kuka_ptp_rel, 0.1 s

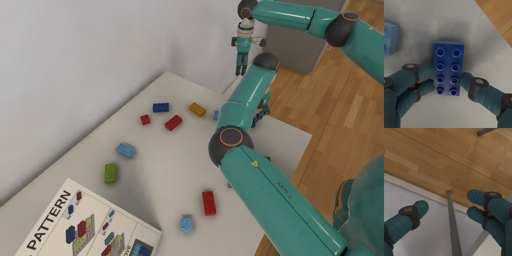R joints 111 64 -71 56 94 -93 -106, 655 -345 64, -3 3 -100, -54 84 4, 46, tips 0 -32 146, 12 31 147, -12 31 147. L joints 120 12 -73 66 -95 92 -53, 486 -156 23, 1 2 -100, -69 -73 -3, 25, tips 0 21 144, 12 -22 146, -12 -22 146. Torso joints 330. Base. Camera 292 353 640, 43 -44 -79, -76 -65 -5

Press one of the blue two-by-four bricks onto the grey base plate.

R: GRIP(45.7)
L: PTP_REL {A1 0.52, A2 0.16, A3 0.33, A4 0.07, A5 0.38, A6 0.47, A7 0.04}
L: GRIP(10.8)
